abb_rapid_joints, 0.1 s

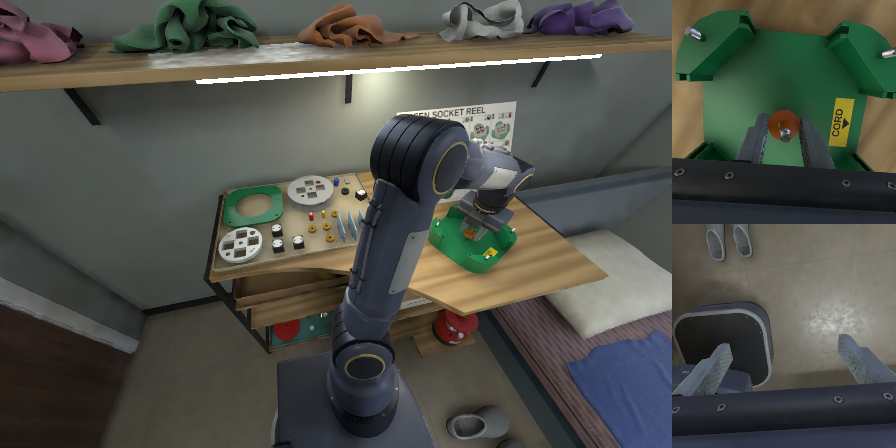R joints -12 -5 -24 109 -23 72 -5, 329 -348 842, 0 0 -100, 0 -100 0, 110. L joints -10 13 -33 94 -15 56 10, 451 413 823, 18 9 -98, 45 -89 0, 31. Torso joints 296. Base. Head 78 47. Camera -13 78 1309, 14 67 -73, 98 -20 0
T_ROB_R: MoveAbsJ [-12.4,-4.9,-24.0,109.5,-22.7,72.2,-5.1], vmax, fine, tool0;
T_ROB_R: g_MoveTo 110.0;
T_ROB_L: MoveAbsJ [-9.8,12.9,-33.2,94.3,-14.5,55.7,9.8], vmax, fine, tool0;
T_ROB_L: g_MoveTo 31.4;
Set_torso [295.5];
Set_base [0.0,0.0,0.0];
Set_head [78.5,47.0];

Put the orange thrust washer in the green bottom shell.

T_ROB_L: MoveAbsJ [-8.7,14.1,-33.2,96.0,-13.9,52.6,9.3], vmax, fine, tool0;
T_ROB_L: g_MoveTo 28.9;
Set_base [0.1,0.0,0.0];
Set_head [78.4,47.0];
